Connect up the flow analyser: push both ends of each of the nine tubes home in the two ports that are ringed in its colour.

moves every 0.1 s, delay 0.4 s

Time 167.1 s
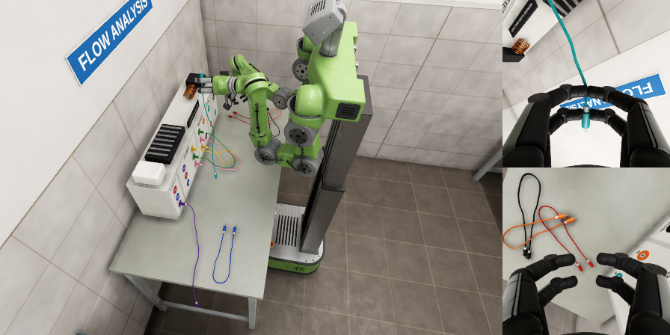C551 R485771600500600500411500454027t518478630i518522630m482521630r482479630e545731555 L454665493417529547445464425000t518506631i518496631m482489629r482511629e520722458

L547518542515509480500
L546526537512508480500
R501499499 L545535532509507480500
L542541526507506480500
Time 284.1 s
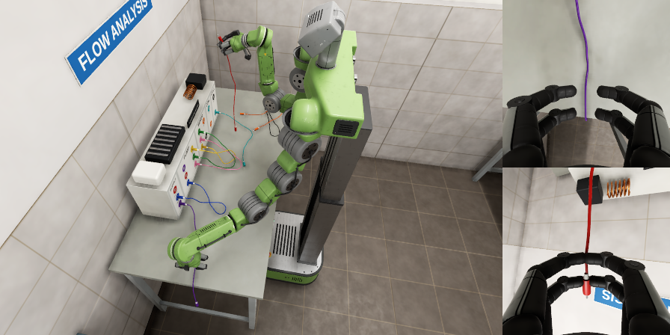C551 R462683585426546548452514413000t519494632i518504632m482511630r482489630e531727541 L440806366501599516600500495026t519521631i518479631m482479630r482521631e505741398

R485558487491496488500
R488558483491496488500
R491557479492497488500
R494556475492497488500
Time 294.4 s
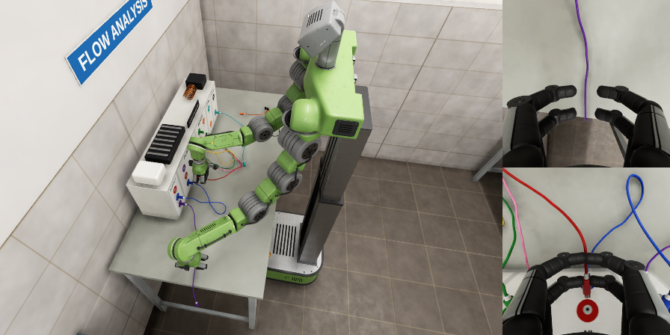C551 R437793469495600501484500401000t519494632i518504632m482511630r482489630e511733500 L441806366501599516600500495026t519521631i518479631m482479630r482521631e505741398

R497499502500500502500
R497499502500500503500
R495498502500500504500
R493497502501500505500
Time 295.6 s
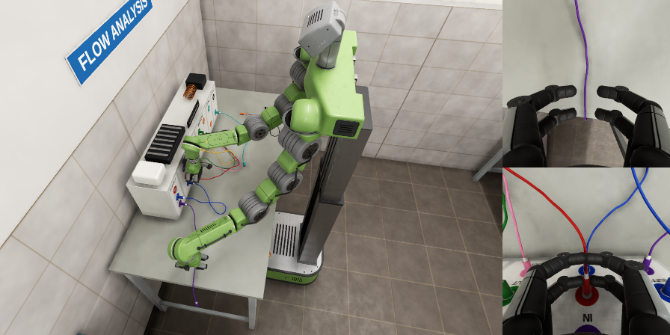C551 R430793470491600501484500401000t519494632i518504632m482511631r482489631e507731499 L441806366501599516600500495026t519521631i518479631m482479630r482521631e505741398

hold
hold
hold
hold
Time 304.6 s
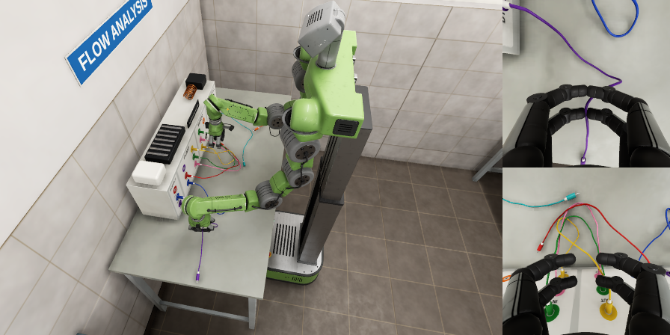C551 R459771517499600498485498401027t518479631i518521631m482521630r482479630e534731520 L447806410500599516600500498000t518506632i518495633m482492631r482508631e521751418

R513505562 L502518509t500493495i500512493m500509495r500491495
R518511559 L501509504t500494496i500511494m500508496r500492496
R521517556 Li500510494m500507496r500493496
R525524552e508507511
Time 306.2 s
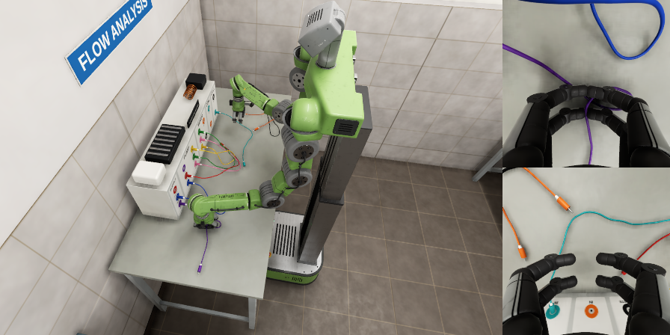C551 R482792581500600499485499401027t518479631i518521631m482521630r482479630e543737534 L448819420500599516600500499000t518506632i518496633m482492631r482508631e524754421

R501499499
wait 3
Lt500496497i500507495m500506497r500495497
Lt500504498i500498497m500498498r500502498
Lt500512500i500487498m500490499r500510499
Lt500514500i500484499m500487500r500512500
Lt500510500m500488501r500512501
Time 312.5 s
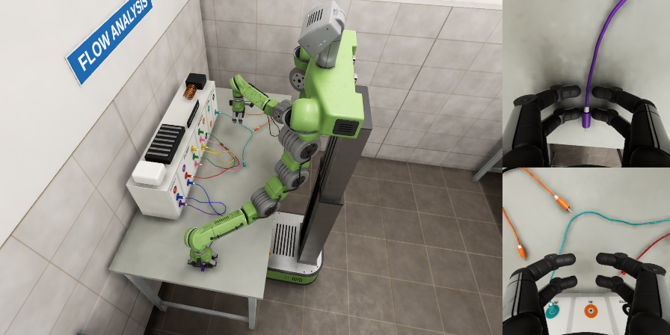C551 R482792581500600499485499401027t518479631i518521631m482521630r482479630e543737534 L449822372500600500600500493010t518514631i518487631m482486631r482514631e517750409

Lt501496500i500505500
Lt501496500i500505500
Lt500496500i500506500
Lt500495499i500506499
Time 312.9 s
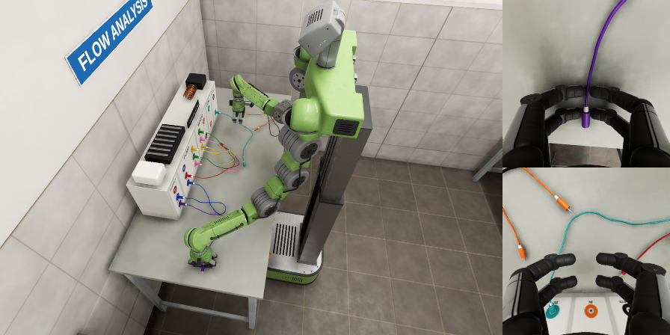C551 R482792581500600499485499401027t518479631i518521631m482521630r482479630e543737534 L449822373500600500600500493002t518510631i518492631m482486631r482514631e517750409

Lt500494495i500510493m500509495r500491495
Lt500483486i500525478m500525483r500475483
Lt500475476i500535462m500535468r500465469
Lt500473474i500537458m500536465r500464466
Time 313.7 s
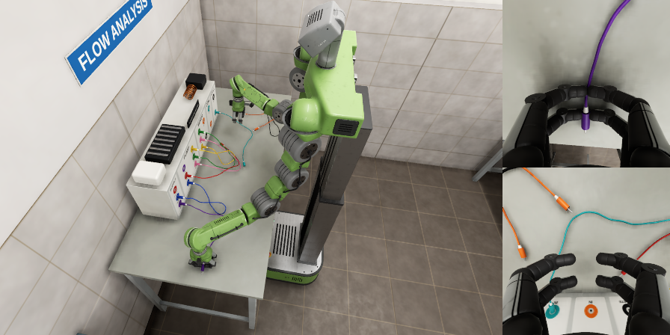C551 R482792581500600499485499401027t518479631i518521631m482521630r482479630e543737534 L449822372500600500600500493000t519507629i518494630m482489629r482511628e517750409

Lt501476479i500534464
hold
L501494500
L501486501i500535462
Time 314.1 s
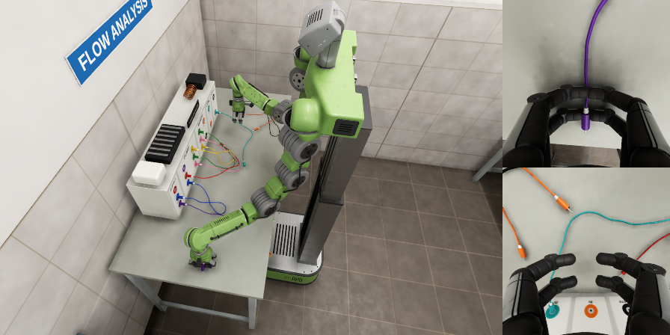C551 R482792581500600499485499401027t518479631i518521631m482521630r482479630e543737534 L449822373500600500600500493000t518505628i518497628m482489628r482511628e517750409

L501472507500504500500t499476478
L502458516500510500500
L502455530500517500500
L502462544499524500500
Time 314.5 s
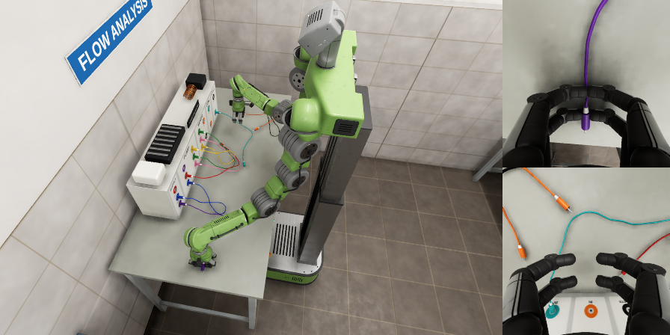C551 R482792581500600499485499401027t518479631i518521631m482521630r482479630e543737534 L449819373500600500600500493000t519505629i518496629m482489628r482511628e517750409

L498470553499528500500
L492476556500529500500t501476478
L488480556500529499500
L487482556500529500500i500535461
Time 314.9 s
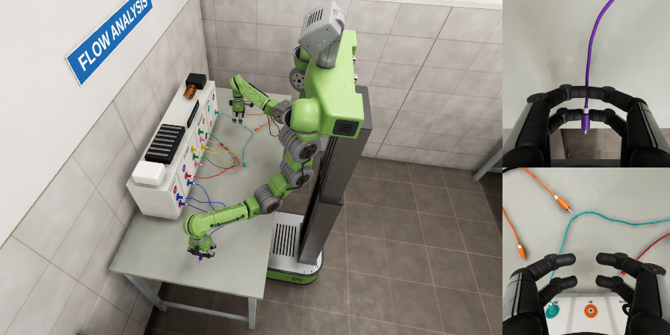C551 R482792581500600499485499401027t518479631i518521631m482521630r482479630e543737534 L450803384499600499596501471000t518505629i518496630m482489628r482511628e521749414

L490482556500529500500i500536460
L493482557500529501500e496489513
L498481557500529501500
L502481557500529501500
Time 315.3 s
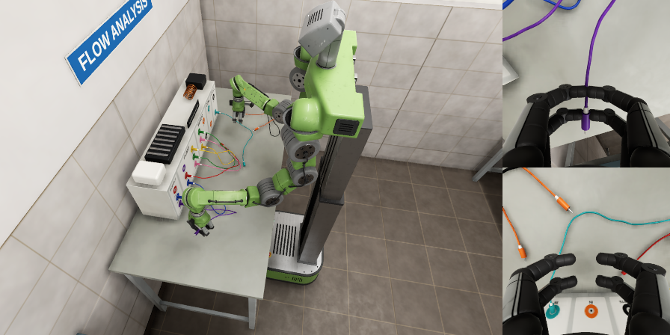C551 R482792581500600499485499401027t518479631i518521631m482521630r482479630e543737534 L445794407498600498576500435000t519505629i518495630m482489628r482511628e521747420

L507481556501528500500
L512482555501528500500
L512482554501529501500
L510482554501529501500
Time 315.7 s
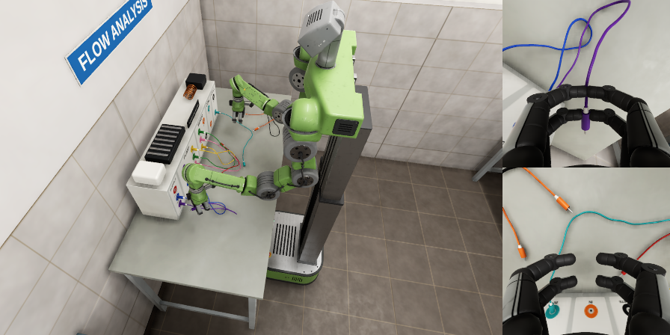C551 R482792581500600499485499401027t518479631i518521631m482521630r482479630e543737534 L443787431496600497542499409000t519505629i518495630m482489628r482511628e520743426

L499486551501524500500
L485491547501518500500
L478497534501511500500
L479502518
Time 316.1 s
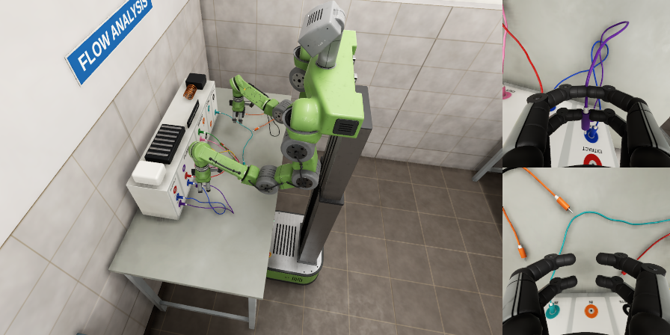C551 R482792581500600499485499401027t518479631i518521631m482521630r482479630e543737534 L447779454495600499502500400000t519505629i518495630m482489628r482511628e520739431

L486503506
hold
hold
L502499498500500501500
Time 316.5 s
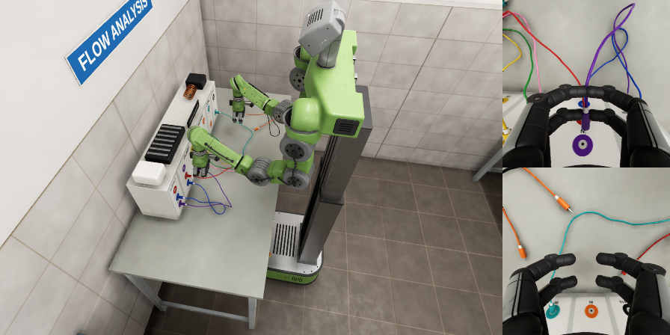C551 R482792581500600499485499401027t518479631i518521631m482521630r482479630e543737534 L440778469496600500484500401000t519505629i518495630m482489628r482511628e511736438

L501499499500500501500
hold
hold
hold
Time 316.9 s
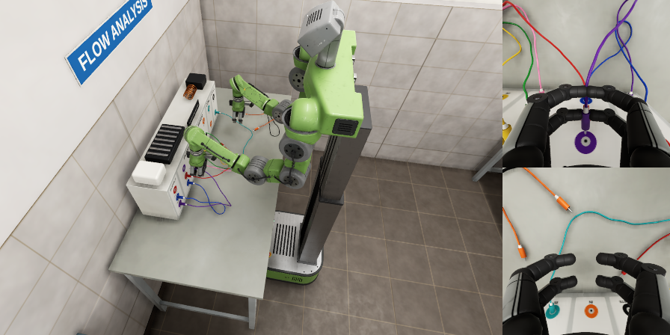C551 R483792581500600499485499401027t518479631i518521631m482521630r482479630e543737534 L439778469495600501484500401000t519505629i518495630m482489628r482511628e510736438

hold
hold
L496501500500500499500
L490502501500500497500
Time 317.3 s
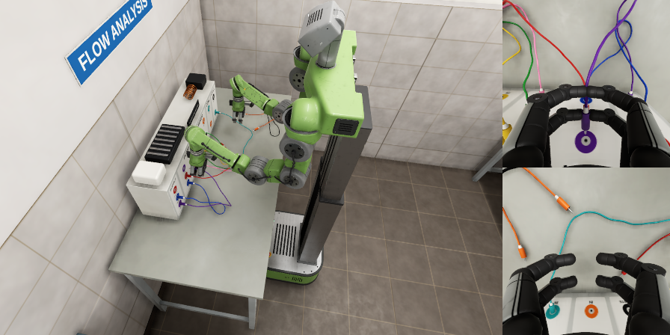C551 R482792581500600499485499401027t518479631i518521631m482521630r482479630e543737534 L438778469495600501484500401000t519505629i518495630m482489628r482511628e510736438

L487501501
L488500501
L492500500
L496499500
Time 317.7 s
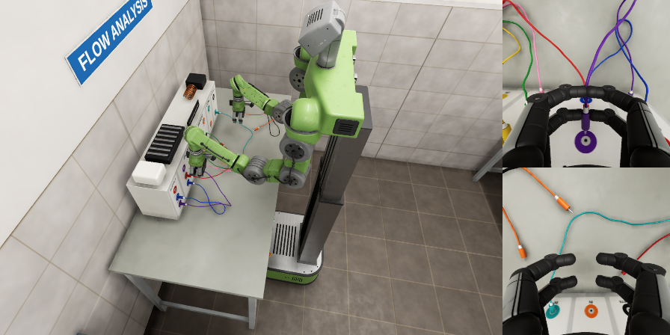C551 R483792581500600499485499401027t518479631i518521631m482521630r482479630e543737534 L436779470497600501484500401000t519505629i518495630m482489628r482511628e507735439

L497498499500500501500
L496497500500501502500
L494497500500501502500
L491496501500500503500
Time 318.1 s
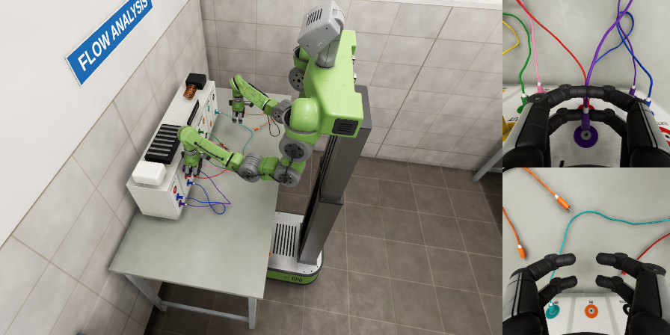C551 R482792581500600499485499401027t518479631i518521631m482521630r482479630e543737534 L432779470498600501485500401000t519505629i518495630m482489628r482511628e503734440

L486495502
L484496502t499476478
L483495502m500535467r500465468
L482494502
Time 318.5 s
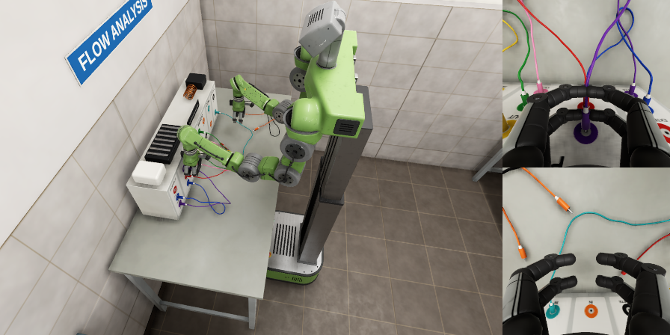C551 R483792581500600499485499401027t518479631i518521631m482521630r482479630e543737534 L431778470495600501484500401000t519505629i518495630m482489629r482511628e502734441

L486496502t500476477
L487495501t501476477
hold
hold
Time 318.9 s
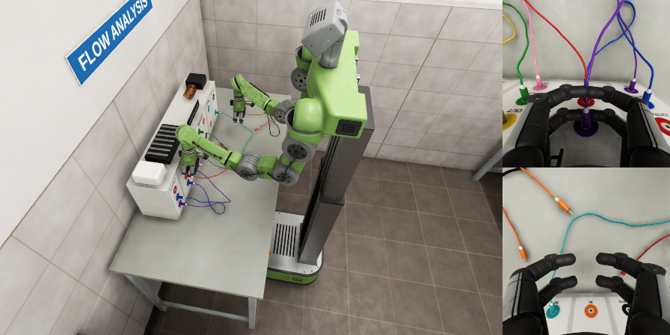C551 R483792581500600499485499401027t518479631i518521631m482521630r482479630e543737534 L428778471495600501485500401000t518505630i518496630m482489628r482511628e500733442

hold
hold
hold
hold
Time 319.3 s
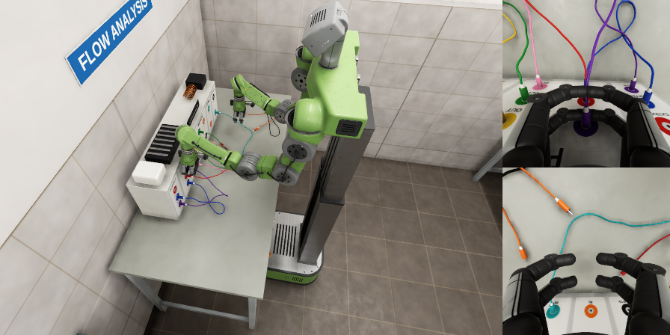C551 R484792581499600499485499401027t518479631i518521631m482521630r482479630e543737534 L428778471494600501484500401000t519506629i518496630m482489628r482511628e500733442

hold
L488495502
L493496501
L498496500
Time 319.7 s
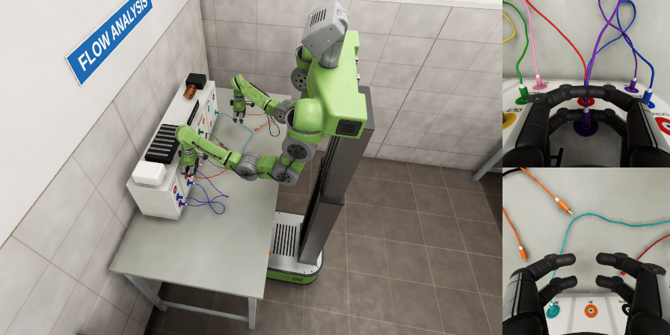C551 R484792581499600499485499401027t518479631i518521631m482521630r482479630e543737534 L428778471494600501484500401000t519506629i518496630m482489628r482511628e500733442

L502497499
L504498499
L505498499500500499500
hold
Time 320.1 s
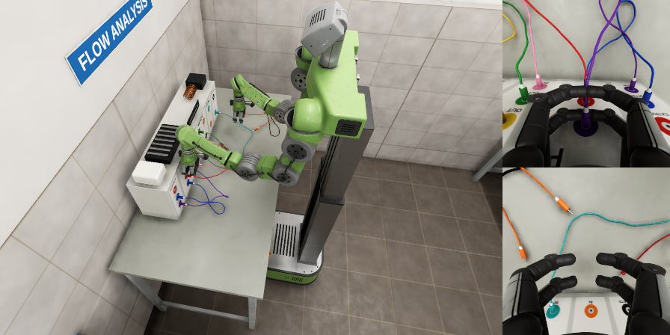C551 R483792581500600499485499401027t518479631i518521631m482521630r482479630e543737534 L428778471494600501484500401000t519506629i518496630m482489629r482511628e501733441

hold
hold
L503498500t499476480i500535461r500466469
Lt499484486i500527474m500528478r500473479
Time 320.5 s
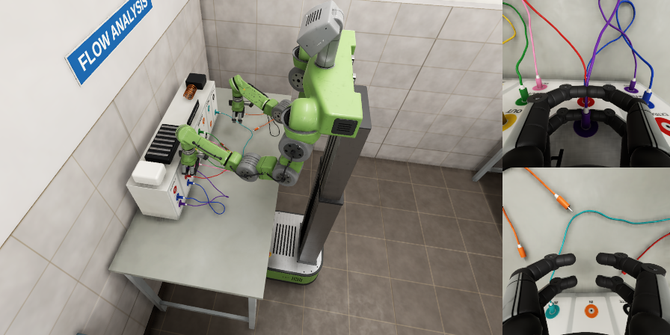C551 R482792581500600499485499401027t518479631i518521631m482521630r482479630e543737534 L429778471495600501484500401000t519506629i518496630m482489629r482511628e502733441

Lt500500496i500505492m500508494r500492495
L503497499t500514501i500486499m500492501r500508502
L507494499500500501500t500516502i500482500m500489501r500510502
L513489497t500515503i500481502m500489502r500511502
L527486495t500505501i500491501m500494501r500506501
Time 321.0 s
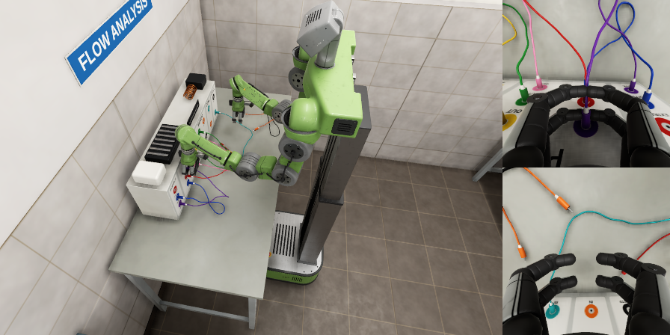C551 R482792581500600499485499401027t518479631i518521631m482521630r482479630e543737534 L429778471495600500484500401000t519506630i518496631m482489629r482511628e501733441

L539486494500502500500i500498501m500499501r500502501
L549489500500509497500t500498499m500501500r500499500
L553493509499517494500e531490495
L551497522498521495500t500499500i500501500e527486499
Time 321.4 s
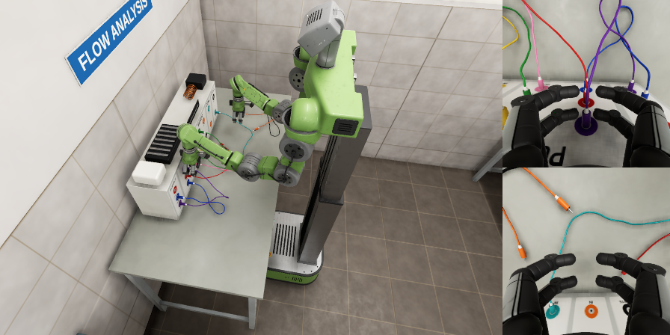C551 R483792581500600499485499401027t518479631i518521631m482521630r482479630e543737534 L432775470494600500484500401028t519523631i518478630m482479630r482521631e506733440

L546499531498522497500e522490502
L537500537499521498500e514495507
L529501537500519499500
L518501528501514499500
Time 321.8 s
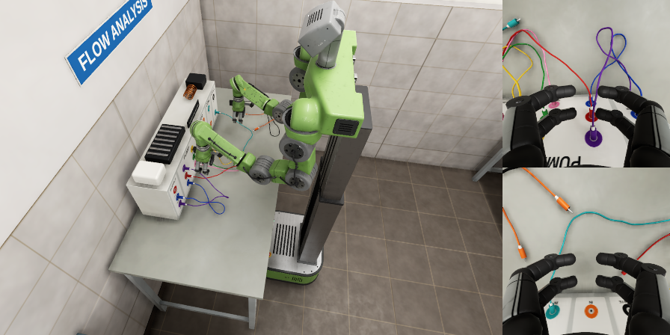C551 R483792581500600499485499401027t518479631i518521631m482521630r482479630e543737534 L452771472498600501469500405027t519522630i518478631m482479631r482521631e520731437

L511500518501509499500
L505500508
hold
hold
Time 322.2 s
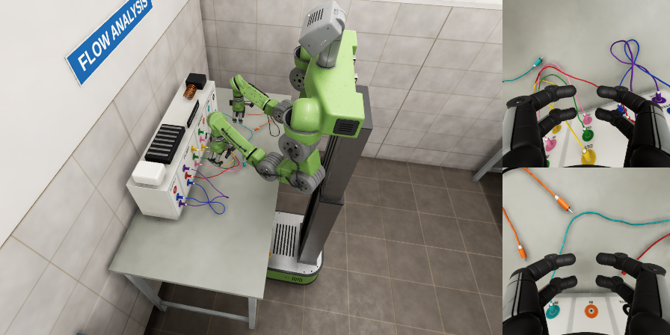C551 R482792581500600499485499401027t518479631i518521631m482521630r482479630e543737534 L466771487499600499443499418026t519521631i518479631m482479631r482521631e523730440

L501499498500501500500
hold
L501499499
B500499500
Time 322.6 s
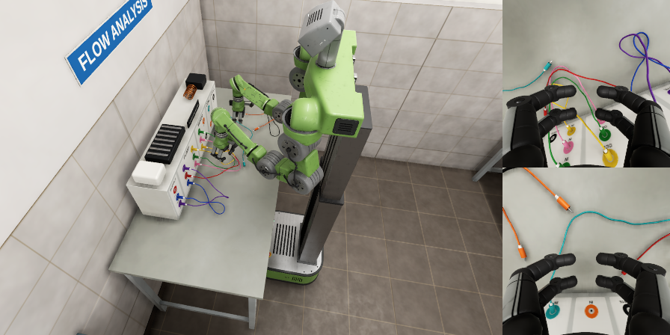C551 R482792581500600499485499401027t518479631i518521631m482521630r482479630e543737534 L468772490500600500439500421026t519521631i518479631m482479631r482521631e523730441

B500492500
B500480500
B499466500
B499456500
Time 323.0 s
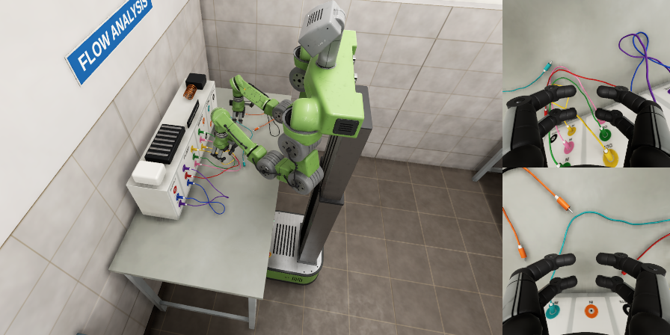C551 R482792581500600499485499401027t518479631i518521631m482521630r482479630e543737534 L468771490500600500438500421026t519521631i518479631m482479631r482521631e523730441

B499452500
B500455500
B500464500
B500477500
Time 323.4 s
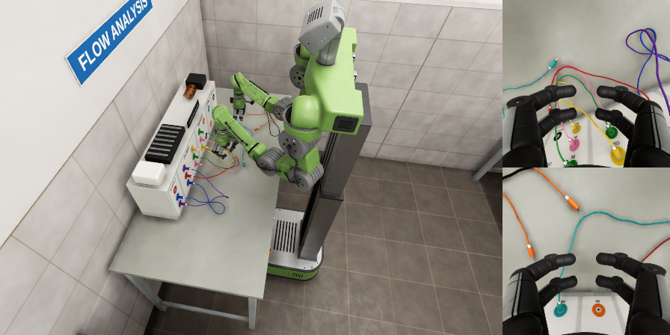C551 R484792592500600500485500401027t518479631i518521631m482521630r482479630e545737546 L470771501500600500439500421026t519521631i518479631m482479631r482521631e526730453

hold
hold
hold
hold
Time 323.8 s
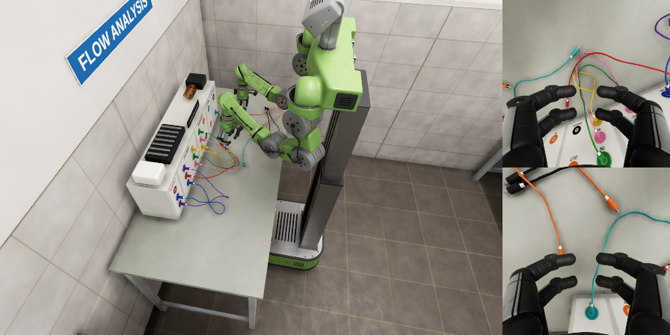C551 R488793611500600498485498401027t518479631i518521631m482521630r482479630e548737561 L473771520500600499438499421026t519521631i518479631m482479631r482521631e528730468

hold
hold
hold
hold
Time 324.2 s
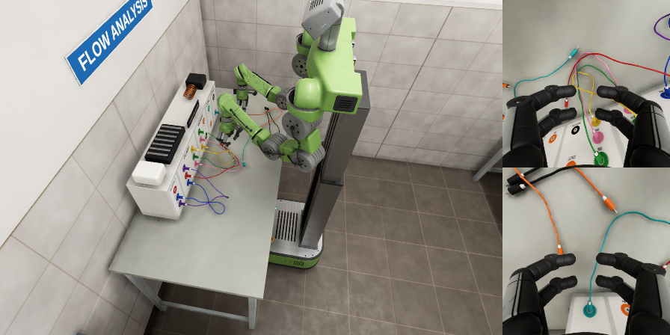C551 R487791607500600500485500401027t518479631i518521631m482521630r482479630e548737561 L473771515500600500439500421026t519521631i518479631m482479631r482521631e528730468

hold
hold
R500501505500499500500 L499497505
R499508516500498500500 L497497518500501500500
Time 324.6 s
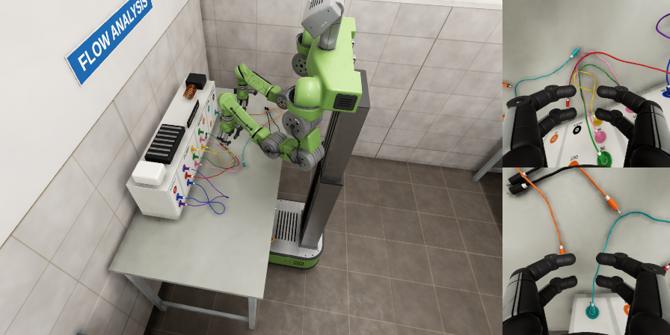C551 R488792609500600499485499401027t518479631i518521631m482521630r482479630e548737562 L473771519500600499438499421026t519521631i518479631m482479631r482521631e528730469

R497519531501496500500 L493500536500502500500
R496527539501495500500 L490505549500503500500
R496524535 L488514557500503500500
R498516523 L487525555501504500500
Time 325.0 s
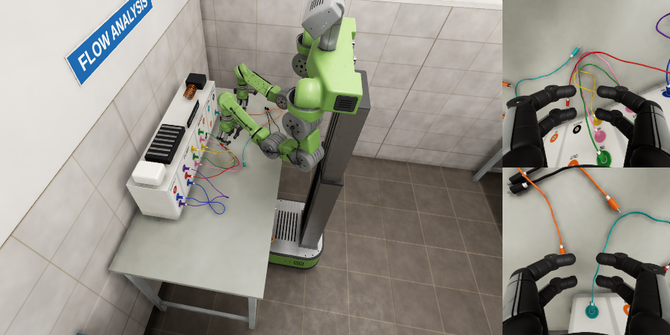C551 R487793611500600499486499401027t518479631i518521631m482521630r482479630e547737563 L472771520500600500438500421026t519521631i518479631m482479631r482521631e526729471

R500506510501499501500 L486539542502504501500
L486549528502503501500
L487555516502503501500
L486553510503503501500
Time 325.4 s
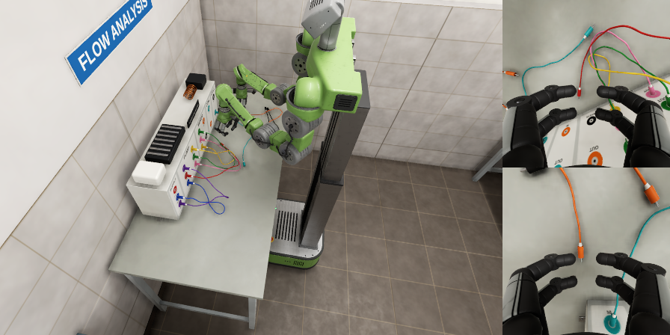C551 R485803625501600499490499400027t518479631i518521631m482521630r482479630e541738571 L467777543501600498434500424026t519521631i518479631m482479631r482521631e517728486

L489542505
L493527503
R501500500 L497513500501500501500
hold
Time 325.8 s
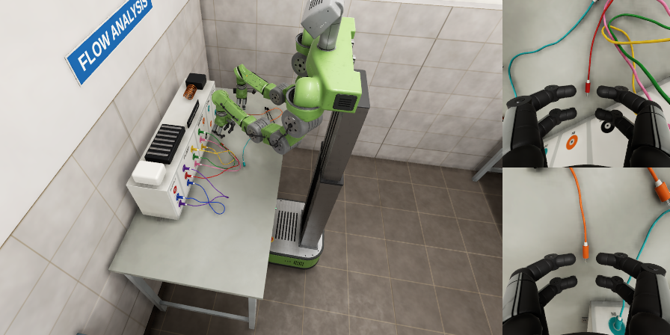C551 R486803626500600500491500400027t518479631i518521631m482521630r482479630e541738571 L461798552501600499431500428026t519521631i518479631m482479631r482521631e511731494

hold
hold
hold
hold
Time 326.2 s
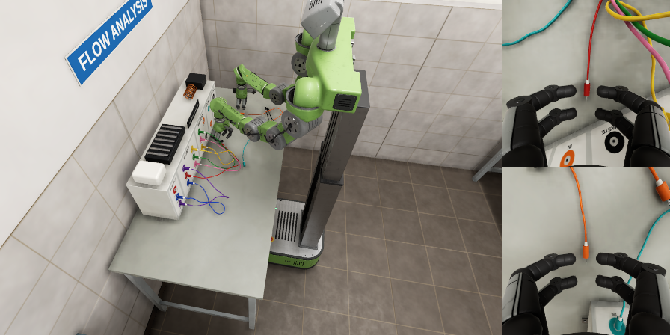C551 R485803626500600500491500400027t518479631i518521631m482521630r482479630e541738572 L459806553501600500431501428026t519521631i518479631m482479631r482521631e509731495

L503507497
L505515495500501500500
L507527492500502500500
L507534491
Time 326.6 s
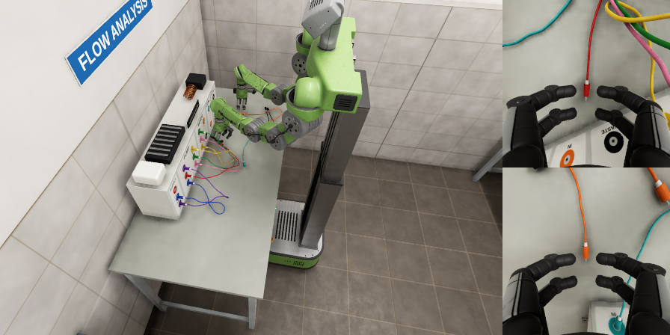C551 R486803626500600500491500400027t518479631i518521631m482521630r482479630e541738572 L459805553500600501431501428026t519521631i518479631m482479631r482521631e509731495

L506532492
L503521496
L501510498
hold
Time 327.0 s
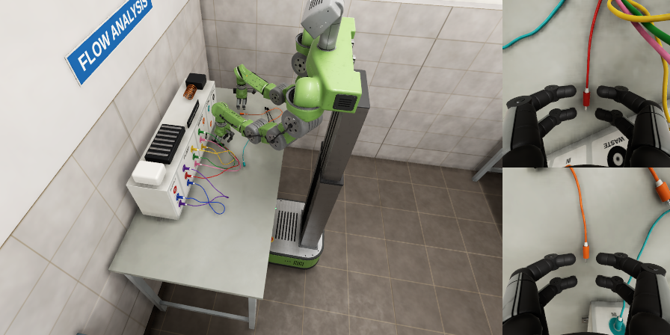C551 R485803626500600500491500400027t518479631i518521631m482521630r482479630e541738572 L461816550501600500429501429026t519521631i518479631m482479631r482521631e510734494

L501500499
hold
L502500498500501500500t500498500i500503500m500503500r500497500
Lt500496500i500505500m500505500r500495500
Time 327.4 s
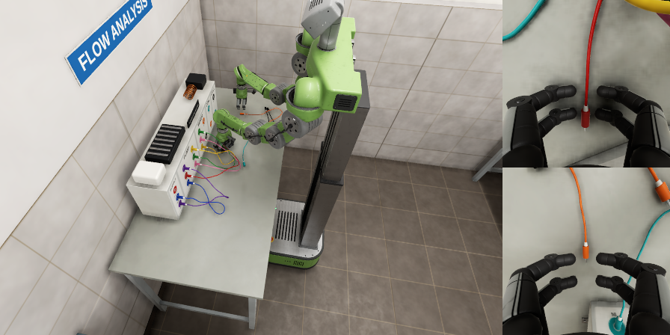C551 R485803626500600500491500400027t518479631i518521631m482521630r482479630e541738572 L461822550500600500429501429026t519521631i518479631m482479631r482521631e510735494

Lt500496500i500505500m500505500
Lt500496500i500505500m500505500r500495500
Li500505500m500505500r500495500
Lt500497500i500505500m500505500r500495500
Lt500497500i500505500m500505500r500495500
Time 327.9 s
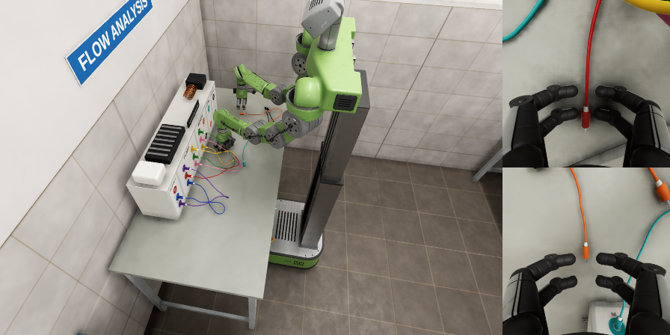C551 R485803626500600500491500400027t518479631i518521631m482521630r482479630e541738572 L461822550500600500429501430019t519518630i518483631m482483631r482517630e510735494

Lt500496500i500505500m500499500r500501500
Lt500496500i500505500m500499500r500501500
Lt500496500i500505500
Lt500496500i500505500
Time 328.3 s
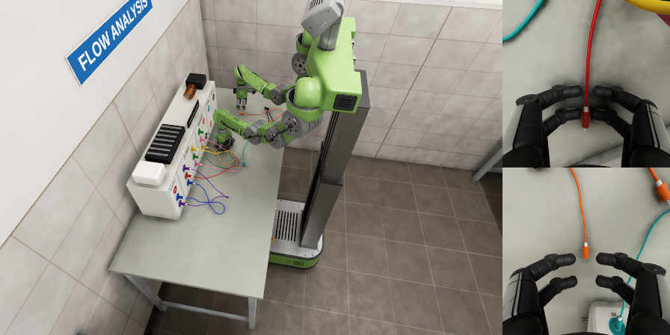C551 R486803626500600500491500400027t518479631i518521631m482521630r482479630e541738572 L461822550500600500429501430009t519514630i518488631m482487631r482513631e510735494

Lt500496500i500505500
Lt500496500i500506500
Lt500500499i500501500m500501500
Lt500489492i500517488m500517490r500483490
Lt500479482i500530471m500531475r500469475
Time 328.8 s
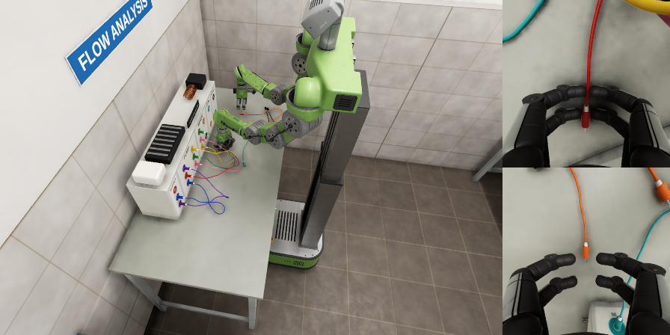C551 R485803626500600500491500400027t518479631i518521631m482521630r482479630e541738572 L461822550501600500429501430001t519510631i518493631m482486631r482514631e510735494

Lt500474475i500535459m500536463r500463463
Lt499476478i500533463m500536465r500465466
Li500533464m500535467r500465468
L501498499t501477480
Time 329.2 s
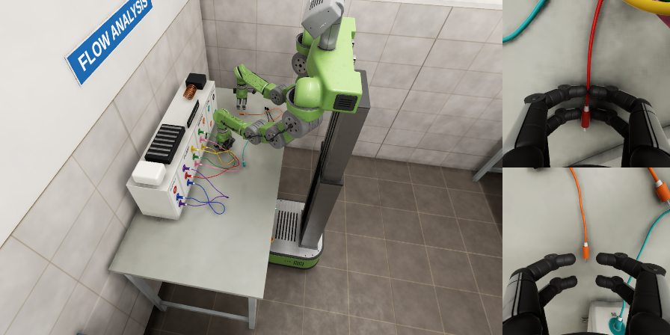C551 R486803626500600500491500400027t518479631i518521631m482521630r482479630e541738572 L462822550501600500429501430000t519507629i518496630m482488630r482512629e510735494

Lm500535468
hold
Li500534464
L501495499
